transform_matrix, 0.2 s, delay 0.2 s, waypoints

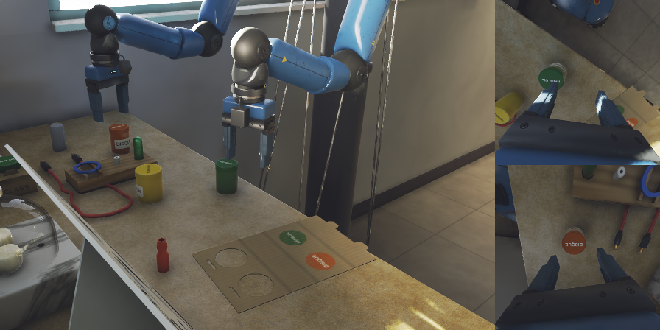R 559 -253 101, 0 0 -100, 99 13 0, 72. L 512 172 96, 2 0 -100, -24 97 0, 72. Base. Camera 1191 780 499, -68 -60 -42, -67 74 2
right matrix: -0.135 0.991 0.001 0.559 0.991 0.135 0.000 -0.253 -0.001 0.001 -1.000 0.101; gripper: 0.072
left matrix: -0.972 -0.236 0.016 0.512 -0.236 0.972 0.003 0.172 -0.016 0.000 -1.000 0.096; gripper: 0.072
base: 0.000 0.000 0.000

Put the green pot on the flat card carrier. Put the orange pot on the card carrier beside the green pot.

right matrix: -0.039 0.999 0.001 0.554 0.999 0.039 0.000 -0.237 -0.001 0.001 -1.000 0.096
left matrix: -0.961 -0.278 0.002 0.519 -0.278 0.961 -0.006 0.116 0.000 -0.006 -1.000 0.096
